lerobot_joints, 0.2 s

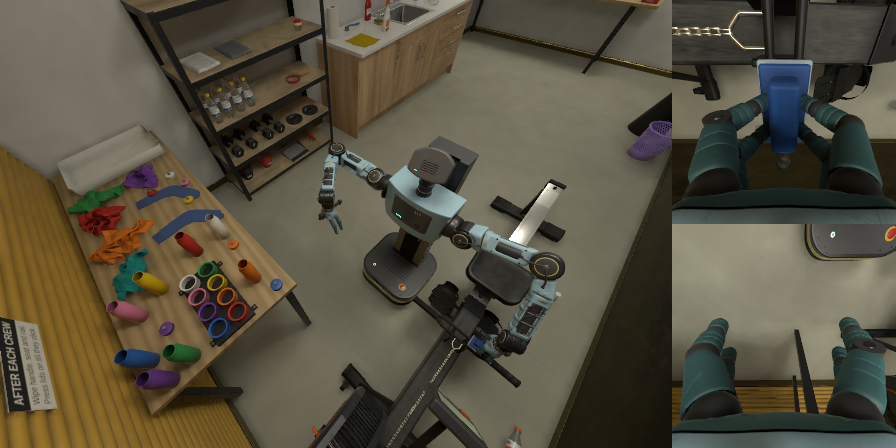R joints 57 94 -55 135 93 -90 -48, 328 -329 771, 0 0 -100, 0 100 0, 112, tips 19 -66 131, 19 66 131, -19 66 131, -19 -66 131. L joints 15 113 -61 99 113 -46 -16, 267 583 637, -1 -1 -100, -100 0 1, 23, tips 19 20 130, 19 -19 131, -19 -19 131, -19 20 131. Torso joints 490. Base. Camera 789 264 1869, -36 -43 -83, -71 70 -5
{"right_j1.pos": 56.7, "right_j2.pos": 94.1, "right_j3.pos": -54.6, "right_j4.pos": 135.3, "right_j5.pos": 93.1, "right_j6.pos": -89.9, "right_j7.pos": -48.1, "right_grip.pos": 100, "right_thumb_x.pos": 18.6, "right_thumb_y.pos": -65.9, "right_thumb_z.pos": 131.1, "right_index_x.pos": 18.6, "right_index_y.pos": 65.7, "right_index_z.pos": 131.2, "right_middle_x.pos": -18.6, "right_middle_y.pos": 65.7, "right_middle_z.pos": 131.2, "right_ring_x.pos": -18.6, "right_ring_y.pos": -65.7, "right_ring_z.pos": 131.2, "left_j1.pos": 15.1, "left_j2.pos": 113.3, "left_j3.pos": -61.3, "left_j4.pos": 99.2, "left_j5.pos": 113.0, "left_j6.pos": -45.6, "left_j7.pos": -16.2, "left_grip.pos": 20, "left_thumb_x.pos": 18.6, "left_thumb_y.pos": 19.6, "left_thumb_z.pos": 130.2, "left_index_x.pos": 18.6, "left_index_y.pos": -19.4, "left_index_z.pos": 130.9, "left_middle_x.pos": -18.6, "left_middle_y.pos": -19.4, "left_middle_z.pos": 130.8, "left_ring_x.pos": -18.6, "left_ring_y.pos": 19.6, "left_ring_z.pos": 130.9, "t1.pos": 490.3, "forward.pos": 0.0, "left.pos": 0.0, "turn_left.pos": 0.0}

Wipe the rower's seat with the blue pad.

{"right_j1.pos": 56.6, "right_j2.pos": 94.0, "right_j3.pos": -54.6, "right_j4.pos": 135.3, "right_j5.pos": 93.0, "right_j6.pos": -90.0, "right_j7.pos": -48.1, "right_grip.pos": 100, "right_thumb_x.pos": 18.6, "right_thumb_y.pos": -65.8, "right_thumb_z.pos": 131.2, "right_index_x.pos": 18.6, "right_index_y.pos": 65.7, "right_index_z.pos": 131.2, "right_middle_x.pos": -18.6, "right_middle_y.pos": 65.7, "right_middle_z.pos": 131.2, "right_ring_x.pos": -18.6, "right_ring_y.pos": -65.7, "right_ring_z.pos": 131.2, "left_j1.pos": 16.4, "left_j2.pos": 106.2, "left_j3.pos": -62.6, "left_j4.pos": 83.8, "left_j5.pos": 116.4, "left_j6.pos": -49.5, "left_j7.pos": -27.4, "left_grip.pos": 8, "left_thumb_x.pos": 18.6, "left_thumb_y.pos": -6.6, "left_thumb_z.pos": 117.5, "left_index_x.pos": 18.6, "left_index_y.pos": 22.4, "left_index_z.pos": 102.0, "left_middle_x.pos": -18.6, "left_middle_y.pos": 22.3, "left_middle_z.pos": 102.0, "left_ring_x.pos": -18.6, "left_ring_y.pos": -22.6, "left_ring_z.pos": 103.4, "t1.pos": 490.3, "forward.pos": 0.0, "left.pos": 0.0, "turn_left.pos": 0.0}
